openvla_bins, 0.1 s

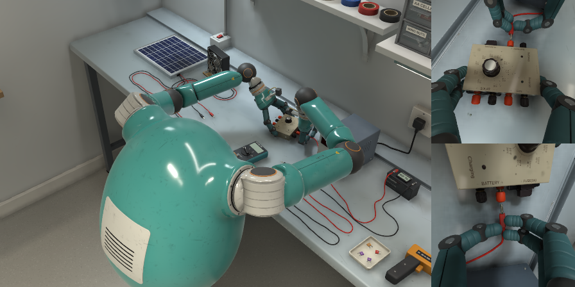R 340 -23 1775, 20 53 82, 53 -77 37, 1, tips 0 -10 129, 12 9 131, -12 6 131. L 248 -74 1826, 58 79 20, -54 55 -63, 103, tips 0 60 146, 12 -60 147, -12 -60 147. Base. Camera 1147, -1 -76 -65

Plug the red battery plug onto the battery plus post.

127 128 129 128 128 128 0 128 128 128 128 128 128 128 128 128 128 128 128 128 128 128 179 128 128 128 128 128 128 128 128 128 128 128 128
